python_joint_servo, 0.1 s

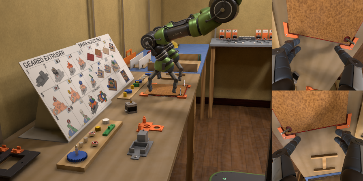R joints -17 17 55 14 -107 21, 468 -80 45, 6 2 -100, 100 -8 5, 94, tips 0 -56 145, 12 55 147, -12 54 147. L joints -9 13 62 10 -108 14, 465 143 43, 8 -2 -100, -99 -10 -8, 94, tips 0 56 146, 12 -54 147, -12 -55 147. Torso joints 838. Base. Camera 204 1514 444, 26 -92 -28, -96 -27 -2
right.servo_j([-0.288, 0.299, 0.966, 0.245, -1.860, 0.361])
right.gripper.move(0.094)
right.move_thumb(0.000, -0.056, 0.145)
right.move_index(0.012, 0.055, 0.147)
right.move_middle(-0.012, 0.054, 0.147)
left.servo_j([-0.155, 0.221, 1.074, 0.175, -1.885, 0.249])
left.gripper.move(0.094)
left.move_thumb(0.000, 0.056, 0.146)
left.move_index(0.012, -0.054, 0.147)
left.move_middle(-0.012, -0.055, 0.147)
torso.move(0.838)
base.move(0.000, 0.000, 0.000)

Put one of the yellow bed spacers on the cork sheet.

right.servo_j([-0.307, 0.253, 1.126, 0.205, -1.951, 0.307])
right.gripper.move(0.071)
right.move_thumb(0.000, -0.043, 0.145)
right.move_index(0.012, 0.043, 0.147)
right.move_middle(-0.012, 0.043, 0.147)
left.servo_j([-0.127, 0.122, 1.306, 0.217, -1.937, 0.313])
left.move_index(0.012, -0.055, 0.147)
